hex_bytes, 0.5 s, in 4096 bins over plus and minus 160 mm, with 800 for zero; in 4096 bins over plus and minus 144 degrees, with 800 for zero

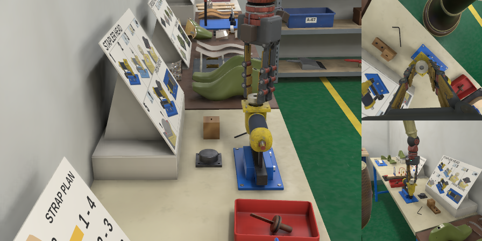R 167 380 1071, -1 100 0, 67 1 -74, 37. Base. Camera 1355, -1 39 92, 100 3 0

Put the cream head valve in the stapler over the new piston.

8077F8891800800800C9F800800800
